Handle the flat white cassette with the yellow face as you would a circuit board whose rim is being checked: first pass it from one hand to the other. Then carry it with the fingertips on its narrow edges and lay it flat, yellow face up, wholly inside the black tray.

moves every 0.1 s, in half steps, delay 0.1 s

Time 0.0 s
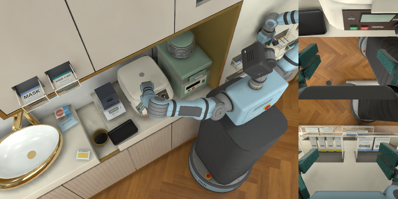C560 R642815511500600500413500450120e684728480 L478851439500600500586500550120e493761391

hold
L496498499501500502500
L481490497502502506500
L454478490504506514500
L423466481507506525500
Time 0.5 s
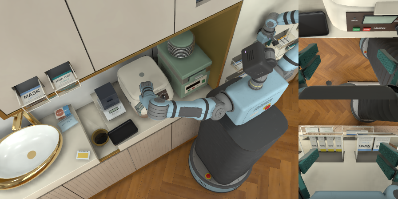C560 R642815511500600500413500450120e684728480 L475850438497600501587502549120e493761390

L400456473505504534500
L387452464503500541500
L379450458501494543500
L384456454499484542500e499600471
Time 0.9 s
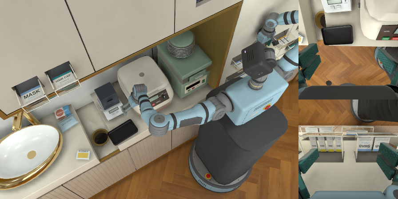C560 R642815511500600500413499450120e684728480 L453840432473596507585521548120e493773376

L399462454498476538500e496612491
L424472464496472530500
L448480475496472524500
L468486488496474516500
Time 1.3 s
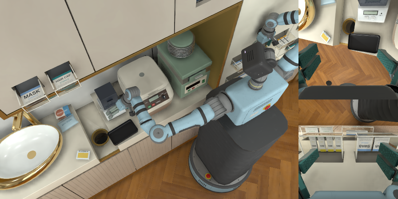C560 R642815511500600500413500450120e684728480 L433832424452588500570538560120e492796374

L482490494496476509500
L492494502496484507500
L497498503497492505500
hold
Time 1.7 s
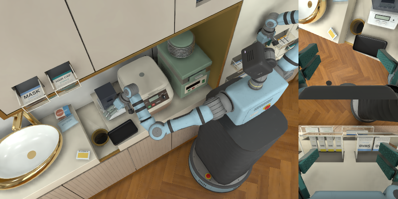C560 R642815511500600500413500450120e684728480 L429830423448585492559543569120e491807383

L499500498
hold
hold
R499482480498506509460 L479490491506494507460
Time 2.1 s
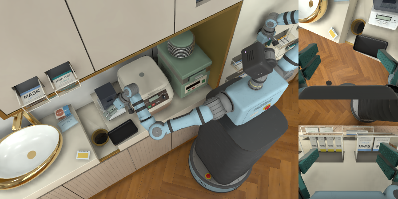C560 R642815511500600500413500450120e684728480 L429830423447585492558543569120e491808384

R497462457495514520460 L456480481511488511460
R492446438489520530460 L440468470517484516460
R489436426481524536464 L428458463518482522500
R485428434473524538500 L425454458519482524500
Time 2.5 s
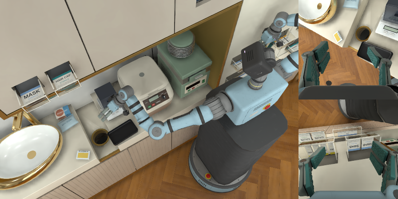C560 R640805501482598496410482461087e697734472 L418826418441581494548541578078e491806383

R482426447469522537500 L426456455519482526500
R480420458462522537500 L425458452519482526500
R482412463460522536500 L427458445521484525500
R483406465459520534500 L430460438521484525500
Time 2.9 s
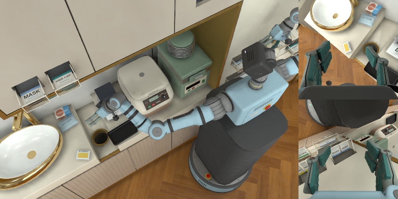C560 R637788489453586482415450485078e713752470 L402817408430571497531534589078e490801382

R484404463463520533500 L435464434519484526500
R484404457471520532500 L435468428520484530500
R485410450477518531500 L441472427522486529500
R485428450484516525500 L452476436519488526500
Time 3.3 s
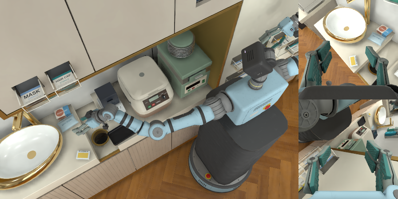C560 R633767481431567474429431511078e717757467 L388810393419558499516523596078e490797380

R486448456491512519500 L463478448514490523500
R491472473495506512500 L480488470508494516500
L494496491
R501498502
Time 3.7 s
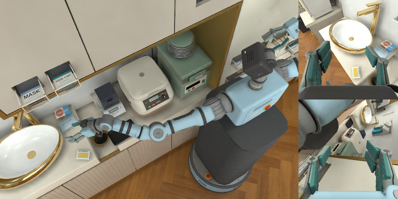C560 R631758473422558477438424520078e718757459 L382807384412547500508515599078e491795377

hold
hold
hold
hold
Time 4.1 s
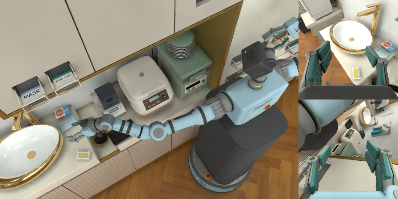C560 R631758474422557476438424521078e718758459 L382807384412547500508515599078e491795377

R499498498
hold
hold
hold
R502502499 L500500500
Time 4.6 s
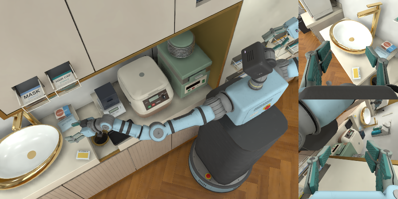C560 R631758473422557476438424521078e718758459 L382807384412547500508515599078e491795377

R502508499e503512503 L500506500e501508502
R500514500e500516500 L500514500e500516500
R500522500e499522496 L500522500e500524500
R500530500e499530498 L500530500e500532500
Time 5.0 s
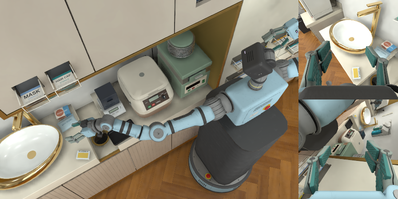C560 R631760473421557476438424521078e718760460 L382809384412547500508515599078e491796377

R500536500e500538500 L500536500e499536498
R500544500e504548507 L502544499e501538496
R500550500e506556515 L502550499e502540493
R502546499e502548508 L502544499e501540496
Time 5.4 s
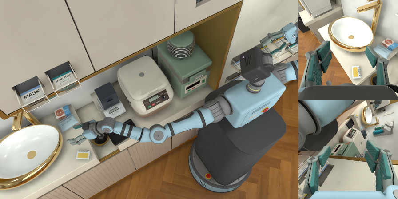C560 R631768473421557476438424521078e719768461 L382817384412547500508515599078e491804377

R502540499e500542500 L502538499e500540500
R500538500e499538498 L500536500e500540500
R500536500e499534496 L500536500e500538500
R500536500e499536498 L500536500e500538500
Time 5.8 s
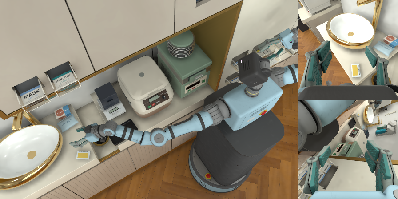C560 R631778473421557476439424521078e719779462 L382826384412547500508515599078e491813376

R502536499e499538498 L500538500e500538500
R502534499e499536498 L502536501e500538500
R500538500e501540502 L502538499e501538498
R500540500e501540502 L500538500e500538500
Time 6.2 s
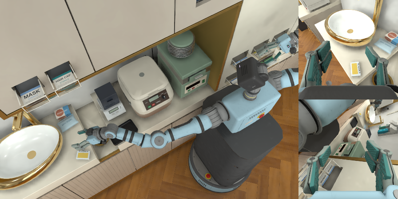C560 R631786473421557476438424521078e719787462 L382835384412547500508515599078e491821376

R500538500e500540500 L500536500e500538500
R501536502e499538498 L500536500e500538500
R500538500e499538498 L500536500e500538500
R500538500e499540498 L502538499e500540500
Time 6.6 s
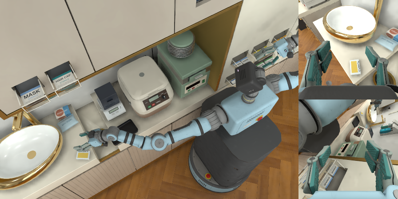C560 R631794473421557476438424521078e719795462 L382843384412547500508515599078e491829376

R500538500e499538496 L502538499e500540500
R502540499e500542500 L500540500e500542500
R502540499e501542502 L500540500e500542500
R500538500e499540498 L500538500e500540500
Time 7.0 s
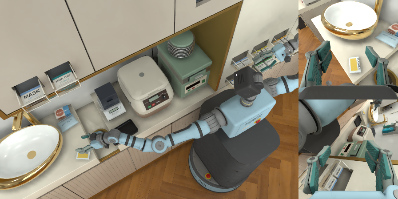C560 R631803473421557476438424521078e719804462 L382852384412547500508515599078e491838376

R500536500e499536496 L500536500e500538500
R500540500e501540502 L500540500e500540500
R500538500e500540500 L500538500e500540500
R500538500e500540500 L501538502e500540500
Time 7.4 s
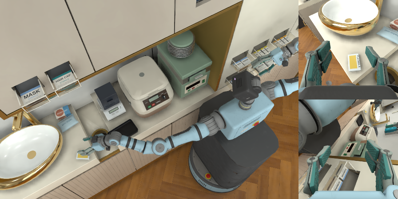C560 R631812473421557476438424521078e719813462 L382861384412547500508515599078e491847376

R500540500e501542502 L502540499e499538498
R500540500e500540500 L502540499e499540498
R500540500e499540498 L500538500e500540500
R500538500e499538496 L500536500e499542502
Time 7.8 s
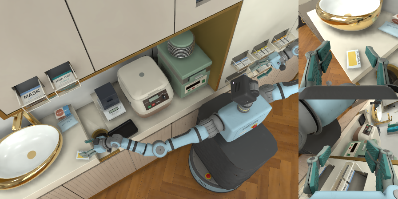C560 R631820473421557476438424521078e719821462 L382869384412547500508515599078e491855376

R500538500e499538498 L500538500e500540500
R502538499e500540500 L500538500e500540500
R502538499e500540500 L500538500e500538500
R501536502e499536496 L502536499e500538500
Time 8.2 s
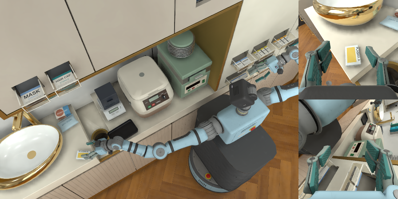C560 R631829473421557476438424521078e719830462 L382878384412547500508515599078e491864376

R500528500e494526487 L500530500e499540504
R500520500e494518485 L500520500e498534507
R500514500e496514493 L500514500e499522502
R500506500 L500506500
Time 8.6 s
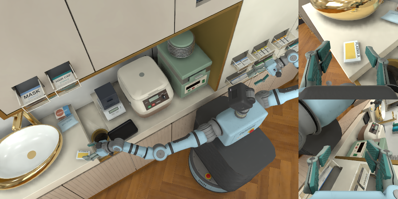C560 R631835473422557476438424520078e718836459 L382884384412547500508515599078e491872377

hold
hold
hold
L496506501499500504500
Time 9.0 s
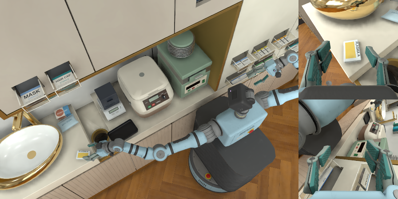C560 R631836473422557476438424521078e718836459 L382885384412547500508515599078e491873377

L492512502501500510500
L486522502500500516500
L480526503500500523500
L478532504501502527500
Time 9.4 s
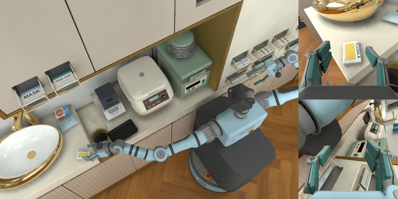C560 R631836473422557476438424521078e718836459 L380888384408540499506516599078e492873375

L478534504501502527500
L486530504501500518500
L493524504
L496520501
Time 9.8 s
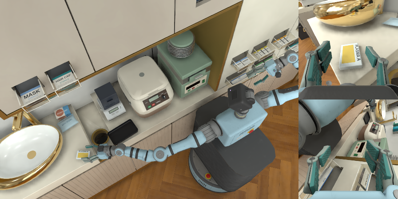C560 R631836473422557476438424521078e718836459 L376894385403523500504516599078e492881378

L496520501501500502500
L498518499
L498514501
hold
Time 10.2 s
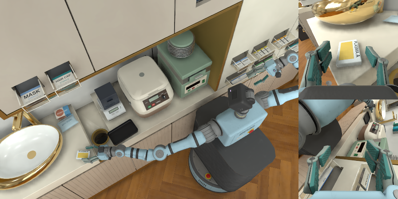C560 R631836473422557476438424521078e718836459 L375899385402522501504516599078e491884381

hold
hold
L500500500500500500460
L500500500500500500460
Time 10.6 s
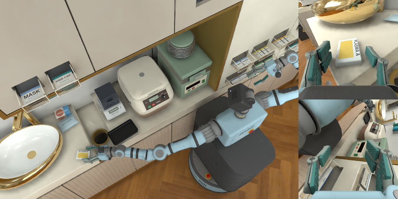C560 R631836473422557476438424521078e718836459 L375899385402522500504516599078e491885381

L500500500500500500460
L500500500500500500460
L500500500500500500490
L500500500500500500490
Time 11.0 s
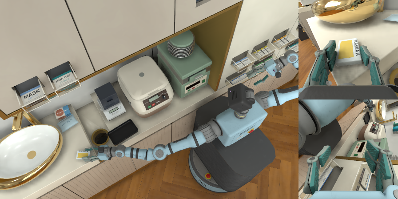C560 R631836473422557476438424521078e718836459 L375900385402522500504516599054e491885382

L502500499500500500490
hold
L500500500
hold
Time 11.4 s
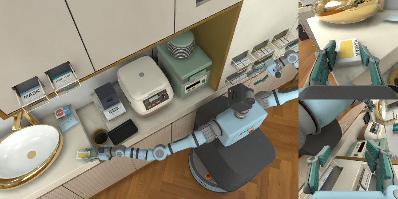C560 R631836473422557476438424521078e718836459 L375900385402522500504516599054e491885381

hold
hold
hold
L502492499
L504482499
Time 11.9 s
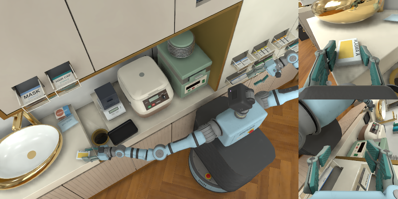C560 R631836473422557476438424521078e718836459 L375899385402522500504516599054e491885381

L508472498500500494500
L512468497499500490500
L516462498499500482500
L519458501499500473500
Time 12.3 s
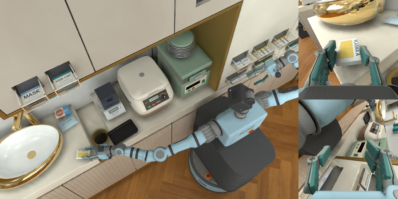C560 R631836473422557476438424521078e718836459 L377894385404527500504516599054e492880377

L519462501499502471500
L516468500500502475500
L512478499500500484500
L508484500499500490500
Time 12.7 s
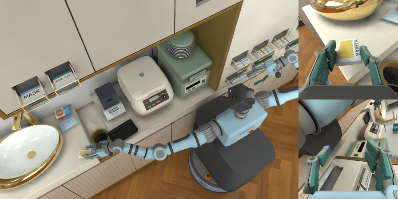C560 R631836473422557476438424521078e718836459 L381886385411545500508515599054e491874378

hold
hold
L499500502500500500500
hold
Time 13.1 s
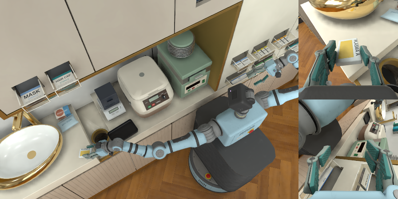C560 R631836473422557476438424521078e718836459 L382885385412548500509515598054e490874381

hold
L502498499
R500496500 L502494499
R500488500e501490502 L500486500e499488502
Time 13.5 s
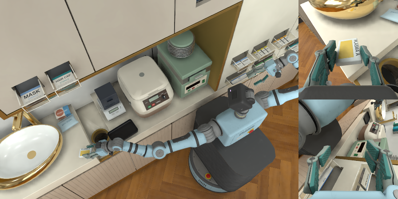C560 R631836473422557476438424521078e718836459 L382884385412548500509515598054e490874381

R500480500e503482505 L500478500e499478502
R500472500e503474505 L500470500e500470500
R500464500e501466502 L500464500e500464500
R500454500e499456498 L500456500e499458502
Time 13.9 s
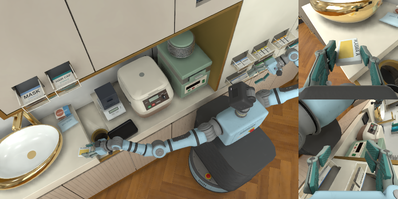C560 R631831473421557476438424521078e718832459 L382879385413548500509515598054e489869381

R500448500e496446491 L500448500e497454505
R500448500e496448491 L500448500e498456507
R500452500e497452495 L500452500e499456504
R500456500e501458502 L500456500e500458500
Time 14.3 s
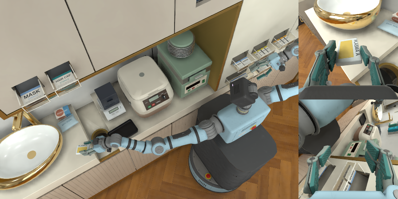C560 R631819473422557476438424521078e717821457 L382868385413549500509515598054e489859382

R500458500e503462503 L500458500e500458500
R500458500e503460503 L500456500e500456500
R500458500e501460504 L500456500e500458500
R502456499e501458502 L500456500e500458500
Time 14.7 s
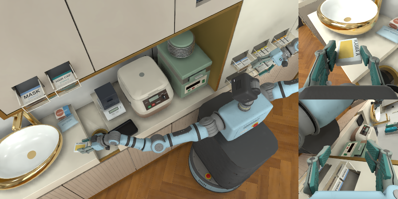C560 R631810473421557476438424521078e717811457 L381858385413548500509515598054e489850382

R502456499e500458500 L500456500e500458500
R500456500e500458500 L500456500e501458502
R501456502e500456500 L500454500e501458502
R501460502e501462502 L500458500e500460500
